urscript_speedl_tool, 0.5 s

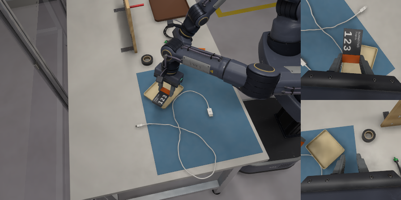R 33 861 784, -50 86 -10, -17 1 98, 30. L 4 885 593, -13 98 -13, -83 -4 56, 44. Camera 1786, -6 85 53, 100 7 0

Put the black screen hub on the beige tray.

speedl(in_tool([-0.067, 0.162, -0.081, -0.05, -0.17, 0.08]), a=5) # right
rq_move(186) # right
speedl(in_tool([-0.153, 0.071, 0.066, 0.03, 0.00, 0.24]), a=5) # left
rq_move(176) # left
